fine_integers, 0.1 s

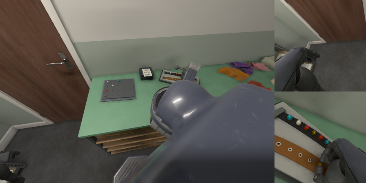R 188 -823 27, 0 1 -100, 32 -95 -1, 2, tips 18 34 106, 18 58 107, 7 45 63, -11 43 56, -22 42 51. L 441 219 150, 0 0 -100, -100 0 0, 96, tips 15 12 123, 21 -106 124, 4 -106 125, -13 -107 122, -28 -104 102. Base. Head -50 48. Camera 83 -61 598, 43 -51 -75, -76 -65 0
18812,-82335,2747,-30935,-5129,12,213,1768,3428,10606,1840,5776,10733,675,4505,6326,-1053,4257,5576,-2208,4178,5104,44147,21924,14985,22206,-22209,-27,9600,1504,1199,12308,2111,-10567,12423,401,-10621,12530,-1255,-10690,12154,-2815,-10437,10222,0,0,0,-8672,8412

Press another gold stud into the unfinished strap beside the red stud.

18834,-82316,2465,-30936,-5120,11,47,2068,5528,9306,2240,3876,9433,675,4505,6408,-1055,4260,5653,-2159,4131,5127,44150,21940,14981,22207,-22209,-39,9600,1504,1199,12308,2111,-10567,12423,401,-10621,12530,-1255,-10690,12154,-2815,-10437,10222,-9,-15,3,-8652,8412
